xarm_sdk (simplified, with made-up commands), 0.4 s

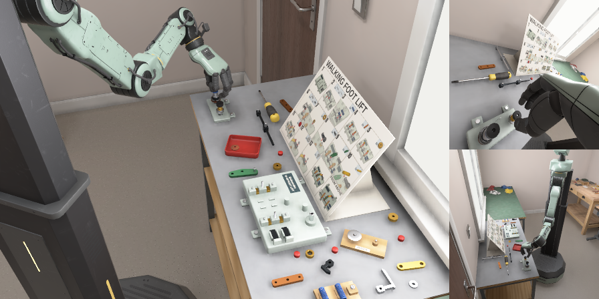R 634 -114 110, 0 -3 -100, -36 -93 3, 31, tips 19 31 149, 31 81 150, 8 81 150, -13 49 79. Base. Camera -578 -664 965, 70 31 -65, 37 -93 -5
arm.set_servo_cartesian([634.0, -114.0, 110.5, 178.5, -0.4, -21.0])
arm.set_gripper_position(230)
arm.move_thumb(19.4, 30.9, 148.8)
arm.move_index(30.6, 81.0, 150.0)
arm.move_middle(8.4, 81.3, 149.8)
arm.move_ring(-13.4, 48.5, 79.4)
base.move(0.0, 0.0, 0.0)

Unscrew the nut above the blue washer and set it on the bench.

arm.set_servo_cartesian([676.1, -84.9, 117.1, 178.5, 0.0, -31.6])
arm.move_thumb(19.9, 30.9, 148.6)
arm.move_index(30.8, 80.8, 149.9)
arm.move_middle(8.4, 81.8, 149.7)
arm.move_ring(-13.4, 48.5, 79.6)
